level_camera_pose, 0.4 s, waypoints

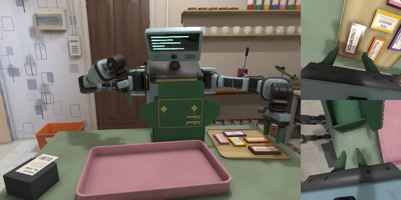R -105 269 932, 28 96 2, 6 1 -100, 30. L 540 390 779, -2 100 0, -5 0 100, 72. Base. Camera 472, 0 27 96, 100 1 0
R474567483528596502506501400030 L635598445498600500495500600072 B500500500

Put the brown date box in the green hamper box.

R474567483528596502508500400030 L635605443498600499499501600072
